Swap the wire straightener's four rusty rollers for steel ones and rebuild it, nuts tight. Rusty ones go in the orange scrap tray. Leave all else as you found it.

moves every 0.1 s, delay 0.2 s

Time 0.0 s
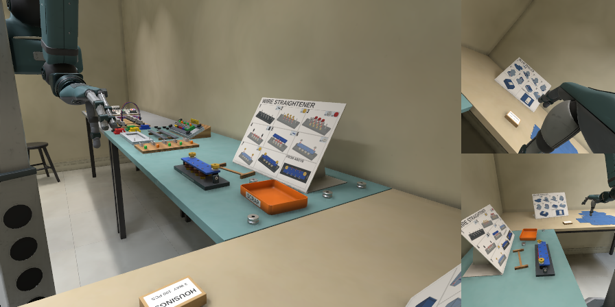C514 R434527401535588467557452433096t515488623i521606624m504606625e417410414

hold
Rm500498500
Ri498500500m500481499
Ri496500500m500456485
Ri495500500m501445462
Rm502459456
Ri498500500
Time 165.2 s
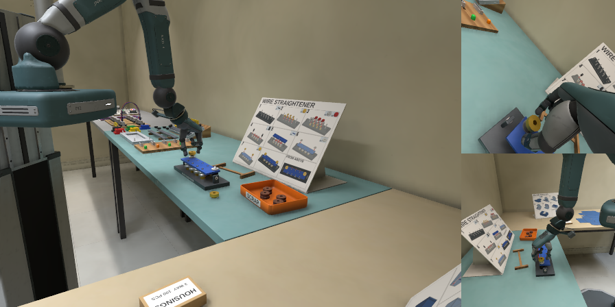C514 R465564518500600500573500568026t515519624i515575625m507543572e434425484

R497501495m500500501
R495503491500501500500
R496503488
R498501488500502500500
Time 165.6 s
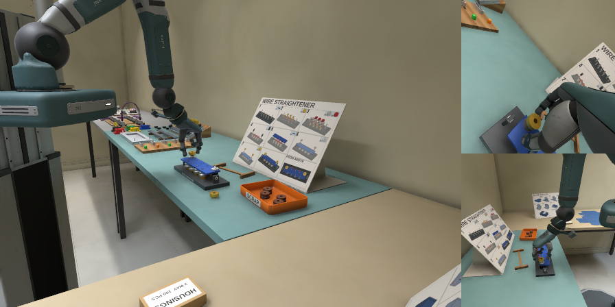C514 R465564517500600500574500568026t515518624i515575625m506544574e434425484

R498500488500502500500
R497501488500502500500i500496500
R495501490i500494500
R492500491i501492500
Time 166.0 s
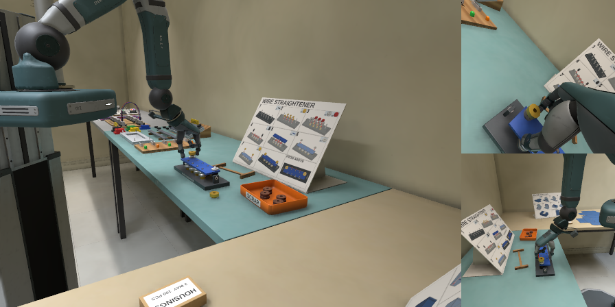C514 R464565513500600500575500566029t515518624i515580625m506544574e435425483

R490500493i501491500
R489500496500499500500
R488500500499497500500i502491499
R488501504i503492499
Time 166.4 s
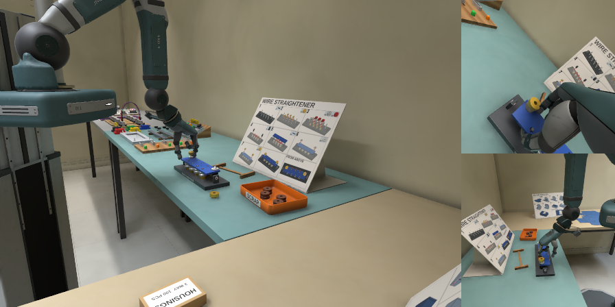C514 R461565509500600500576499565028t515518624i513578626m506543574e436424482

R490501508500497500500
R492501509500497500500i502500500
R495501510499497500500i501503501
R498500511499497500500i500505501
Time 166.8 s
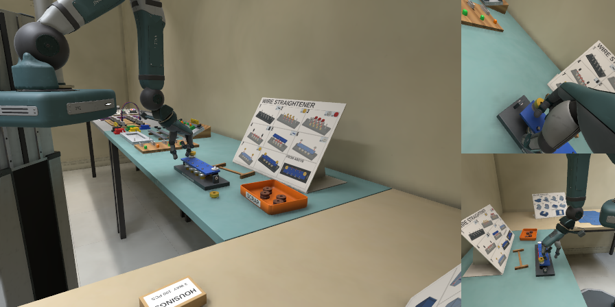C514 R457565509500600500574500567022t515518624i516568624m506543574e434424483

R501500512500498500500i500507501
R504501512i499508501
R507501510i499510501
R509500508i498511501
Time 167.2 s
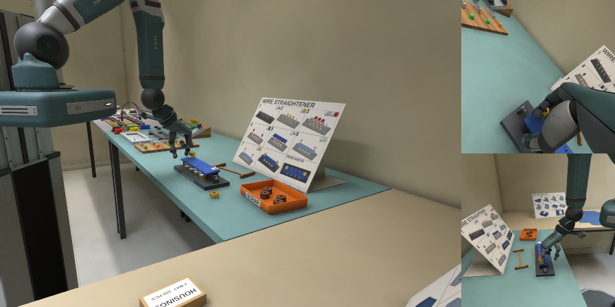C514 R457565514500600500571500570022t515518624i517568625m506544574e433424485

R511500505500501500500i498511501
R512500501500502500500i497511501
R513500497500503500500
R511500494500503500500
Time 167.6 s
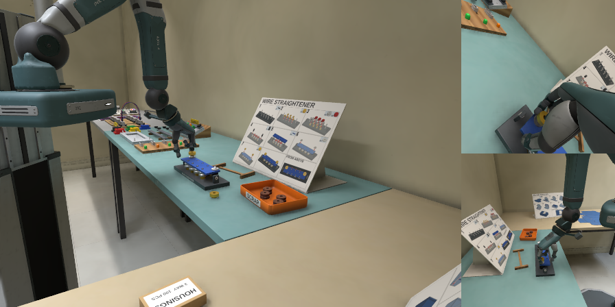C514 R459565517500600500572500570027t515518624i517576626m506544574e433425486

R507500492500503500500i499498499
R504500491i500495499
R502500490500502500500i501494499
R499500489500502500500i501493500
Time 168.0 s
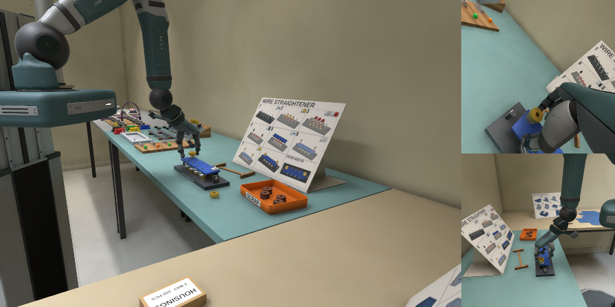C514 R463565514500600500574500567029t515518624i514581626m506544574e435425484

R496500490i501493500
R493500491i501492500
R491500493i502491500
R489500496500499500500i502490499
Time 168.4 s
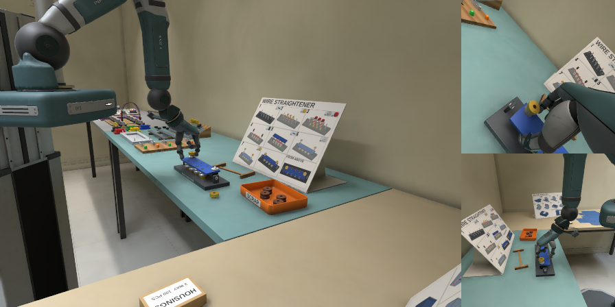C514 R463565510500600500576500565029t515518624i514580625m506544574e436425482

R488500500500498500500i502490499
R487501503499497500500i503491499
R489501507499496500500
R492501509i502500501
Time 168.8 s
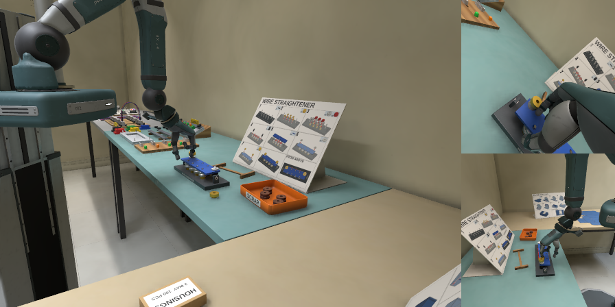C514 R459565508500600500575500566024t515518624i515571625m506543574e436424482

R495500510500497500500i501503501
R497500511500497500500i500505501
R500501512i500506501
R503501512500498500500i499507501
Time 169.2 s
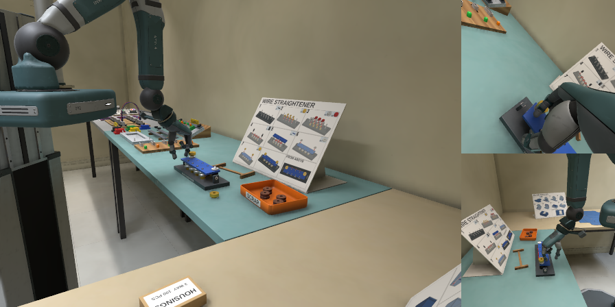C514 R456565511500600500572500569022t515518624i517568625m506544574e434424484

R506500510500499500500i499509501
R509500508i498510501
R511500506500501500500i498510501
R512500503500502500500i497510500
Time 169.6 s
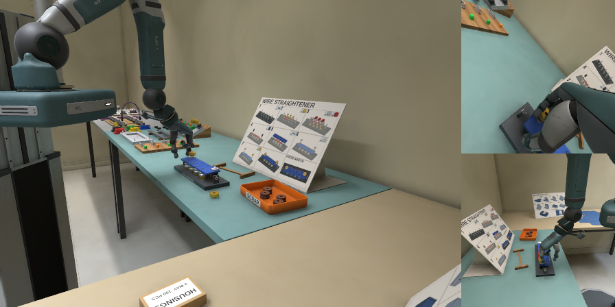C514 R457565515500600500571500571023t515518624i517569625m506544574e433425486

R513500498500503500500i497511500
R513500494500503500500
R509500491500503500500i498501500
R505500491500503500500i499498500
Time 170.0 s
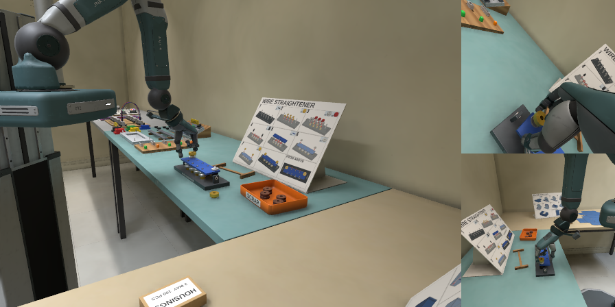C514 R462565516500600500573500569029t515518624i515581626m506544574e434425485

R502500490500503500500i501495500
R500500490i501493500
R497500490500501500500i501492500
R494500491i501492499
